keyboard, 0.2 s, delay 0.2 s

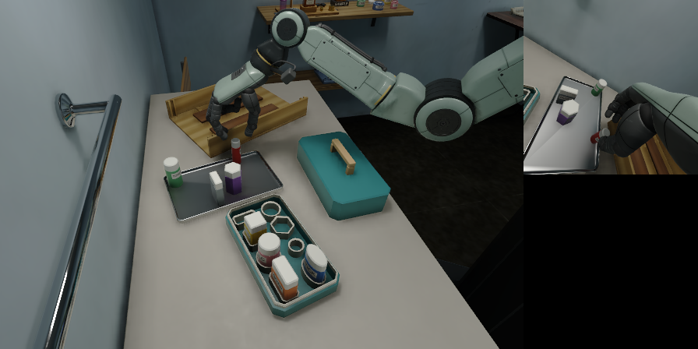R -62 439 641, 1 100 0, -100 1 -4, 40, tips 19 26 149, 31 85 150, 8 86 150, -13 48 79. Base. Camera 553, 0 67 74, 100 0 0

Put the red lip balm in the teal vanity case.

> f2 w1
